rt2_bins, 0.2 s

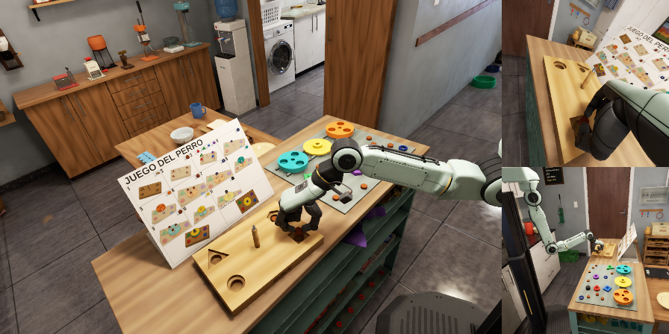R 571 167 952, -4 12 -99, 95 33 0, 6, tips 23 37 129, 24 72 131, 8 52 82, -13 49 73. Base. Camera 388 665 1590, 42 -69 -59, -89 -43 -13

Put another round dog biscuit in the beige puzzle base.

0 129 127 122 128 128 128 248 128 128 128 128 128 128 128 128 128 128 128 128 128 128 128
